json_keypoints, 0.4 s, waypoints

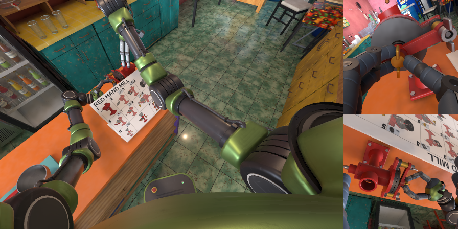R 722 50 349, -9 8 -99, -93 34 11, 126, tips 0 -75 146, 12 74 147, -12 74 147. L 743 203 168, 67 -74 1, -61 -56 -56, 8, tips 0 11 144, 12 -14 147, -12 -15 147. Base. Camera 101 -14 782, 49 -12 -87, -23 -97 0
{"right": {"points": [733.2, 40.5, 467.9, 790.4, 25.5, 340.5, 654.2, 75.5, 357.1], "thumb": [0.0, -74.9, 145.6], "index": [11.5, 73.6, 146.7], "middle": [-11.5, 73.6, 146.7]}, "left": {"points": [662.4, 292.1, 166.8, 734.5, 195.5, 159.8, 751.8, 211.3, 175.5], "thumb": [0.0, 11.0, 144.4], "index": [11.5, -13.7, 147.2], "middle": [-11.5, -15.0, 147.1]}, "base": [0.0, 0.0, 0.000]}

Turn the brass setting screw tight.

{"right": {"points": [732.2, 39.3, 468.3, 789.7, 24.9, 340.9, 653.8, 75.9, 357.6]}, "left": {"points": [663.9, 293.9, 166.3, 740.2, 201.3, 156.6, 746.1, 206.4, 175.0], "thumb": [0.0, -28.6, 114.0], "index": [11.5, 25.4, 122.3], "middle": [-11.5, 22.7, 123.2]}, "base": [0.2, -0.2, 0.000]}
